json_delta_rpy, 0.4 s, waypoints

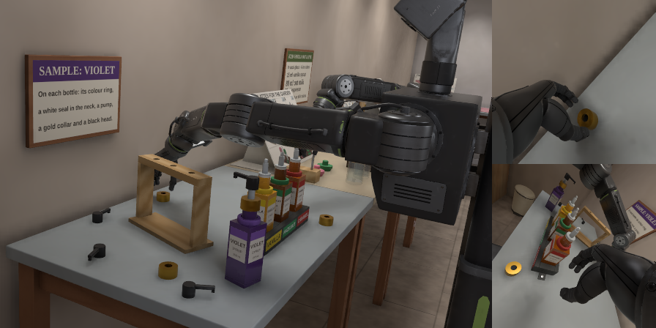R 364 -198 971, 0 0 -100, 41 91 0, 37, tips 13 15 104, 20 64 105, 5 64 105, -9 34 56, -18 33 50. L 705 -18 846, 0 0 -100, -99 16 0, 47, tips 12 -10 105, 20 -69 105, 5 -69 105, -8 -34 55, -18 -33 50. Base. Camera -52 1079 1249, 41 -88 -24, -89 -44 9

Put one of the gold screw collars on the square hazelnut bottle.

{"right": {"position": {"x": -0.1, "y": -0.1, "z": 0.0}, "thumb": {"thumb_x": 0.1, "thumb_y": 0.4, "thumb_z": 0.0}, "index": {"index_x": 0.0, "index_y": 0.7, "index_z": -0.7}, "ring": {"ring_x": -0.1, "ring_y": 0.0, "ring_z": 0.1}, "little": {"little_x": 0.2, "little_y": 0.1, "little_z": 0.0}}, "left": {"position": {"x": -0.6, "y": 0.0, "z": -19.6}, "thumb": {"thumb_x": 0.0, "thumb_y": 0.1, "thumb_z": 0.0}, "index": {"index_x": 0.0, "index_y": -0.6, "index_z": 0.0}, "ring": {"ring_x": 0.0, "ring_y": 0.5, "ring_z": 0.0}, "little": {"little_x": 0.4, "little_y": -0.4, "little_z": -0.8}}, "base": {"forward": 0.1, "left": 0.4, "turn_left": 0.0}}
